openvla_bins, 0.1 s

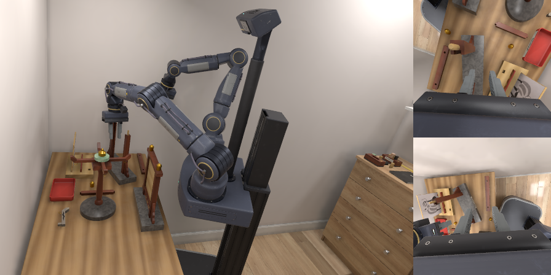R -256 -159 1466, -44 79 42, 85 22 48, 40. L -437 -6 1352, -9 96 25, -79 8 -61, 28. Base. Camera 817, 20 -90 -39

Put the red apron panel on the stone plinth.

128 128 128 128 128 128 93 115 123 122 140 131 142 65 128 128 128
